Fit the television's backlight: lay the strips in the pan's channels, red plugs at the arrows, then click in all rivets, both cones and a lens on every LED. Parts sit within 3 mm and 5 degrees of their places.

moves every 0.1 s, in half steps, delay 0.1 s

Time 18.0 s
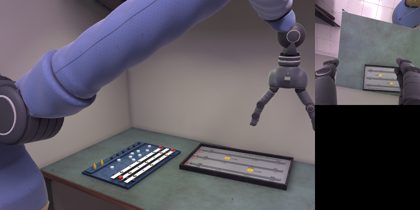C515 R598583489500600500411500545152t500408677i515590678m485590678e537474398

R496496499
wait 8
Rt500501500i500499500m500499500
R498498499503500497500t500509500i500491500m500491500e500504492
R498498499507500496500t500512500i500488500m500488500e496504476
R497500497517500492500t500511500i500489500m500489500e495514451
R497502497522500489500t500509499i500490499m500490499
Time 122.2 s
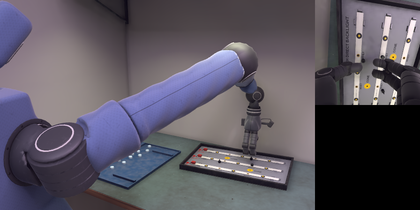C515 R601650582496600492455491411024t500476659i515522660m485522660e558534490

R499518498
R499522498
R499516498
R496508493
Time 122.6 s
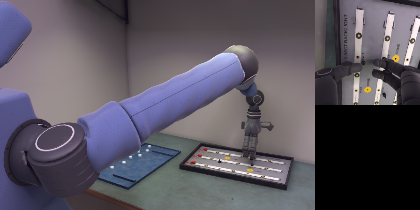C515 R602654582496600492455491411024t500476659i515522660m485522660e558536490

R493500488
R490496485
R490496485
R490496485
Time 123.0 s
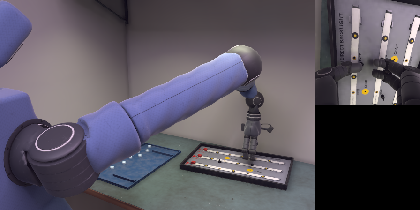C515 R601655580496600492455491411024t500476659i515522660m485522660e560536488

R492496485
R491496487
R492494490
R495484496
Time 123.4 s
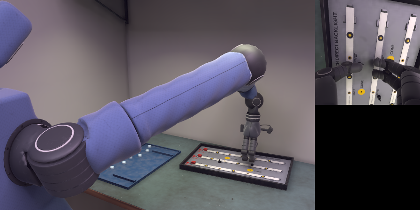C515 R599655577496600492455491411024t500476659i515522660m485522660e562535484

R499474502
R501470504
R499476504
R497484503
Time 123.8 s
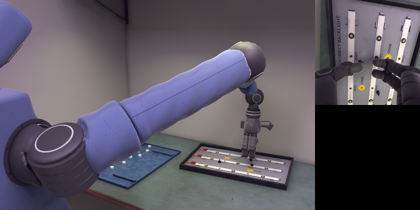C515 R599650577496600492455491411024t500476659i515522660m485522660e561533484

hold
hold
hold
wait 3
R499494498501504498500t500503499i500499499m500498499
